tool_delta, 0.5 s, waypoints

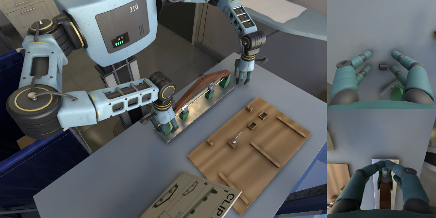R -26 604 322, -2 99 -11, -65 7 76, 0, tips 19 2 129, 19 13 132, -19 36 131, -19 -37 131. L 376 666 634, 9 100 -1, -8 -1 -100, 42, tips 19 29 132, 19 -29 131, -19 -34 131, -19 29 131. Base. Camera 682, -3 83 56, 100 4 0

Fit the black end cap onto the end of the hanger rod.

R500500500t500507496i500493498m500500500r500500500 L501498475502501487501t500500500i500500500m500504501r500501500
